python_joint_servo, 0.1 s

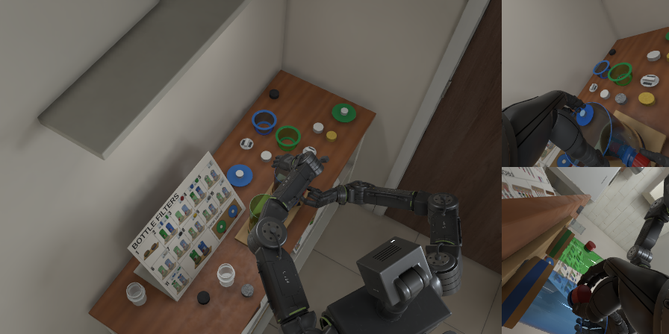R joints 53 49 -83 84 17 42 -35, 576 -106 115, 84 54 -1, -53 83 19, 23, tips 11 19 104, 22 53 105, 5 55 105, -9 34 52, -17 33 47. L joints 98 -3 -104 61 68 -72 79, 635 -77 193, 0 0 -100, -99 -15 0, 81, tips 13 10 103, 18 -87 105, 3 -88 105, -11 -85 103, -24 -85 87. Torso joints 706. Base. Camera -113 482 1704, 46 -25 -85, -47 -88 0
right.servo_j([0.932, 0.852, -1.444, 1.458, 0.298, 0.736, -0.619])
right.gripper.move(0.023)
right.move_thumb(0.011, 0.019, 0.104)
right.move_index(0.022, 0.053, 0.105)
right.move_middle(0.005, 0.055, 0.105)
right.move_ring(-0.009, 0.034, 0.052)
right.move_little(-0.017, 0.033, 0.047)
left.servo_j([1.718, -0.057, -1.810, 1.056, 1.184, -1.255, 1.384])
left.gripper.move(0.081)
left.move_thumb(0.013, 0.010, 0.103)
left.move_index(0.018, -0.087, 0.105)
left.move_middle(0.003, -0.088, 0.105)
left.move_ring(-0.011, -0.085, 0.103)
left.move_little(-0.024, -0.085, 0.087)
torso.move(0.706)
base.move(0.000, 0.000, 0.000)

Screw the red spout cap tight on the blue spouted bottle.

right.servo_j([0.748, 0.732, -1.320, 1.323, 0.625, 0.995, -0.424])
right.gripper.move(0.008)
right.move_thumb(0.017, 0.051, 0.092)
right.move_index(0.018, 0.035, 0.098)
right.move_middle(0.004, 0.038, 0.098)
right.move_ring(-0.009, 0.034, 0.051)
right.move_little(-0.017, 0.033, 0.045)
left.servo_j([1.717, -0.057, -1.811, 1.056, 1.183, -1.253, 1.385])
left.gripper.move(0.070)
left.move_thumb(0.012, -0.005, 0.106)
left.move_index(0.018, -0.079, 0.107)
left.move_middle(0.004, -0.084, 0.106)
left.move_ring(-0.009, -0.083, 0.103)
left.move_little(-0.023, -0.086, 0.087)
